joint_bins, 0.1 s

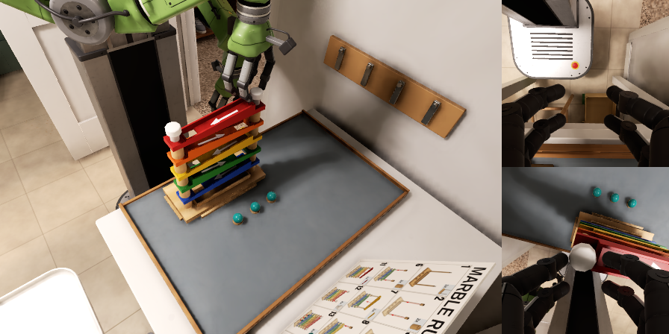R joints -51 -22 77 62 70 -159 -167, 322 101 1048, 0 0 -100, 30 -96 0, 36, tips 18 -26 147, 18 26 146, -18 26 146, -18 -26 146. L joints -9 -58 23 111 30 -97 -52, 136 186 812, -9 0 -100, 1 100 0, 44, tips 19 30 146, 18 -30 147, -18 -30 146, -18 30 147. Torso joints 832. Base. Camera 752 -263 1446, -48 44 -76, 62 78 6

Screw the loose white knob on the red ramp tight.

128 128 128 128 128 128 128 29 128 131 128 128 125 128 128 126 128 128 130 128 128 128 128 128 128 128 128 88 128 128 128 128 128 128 128 128 128 128 128 128 128 128 128 128
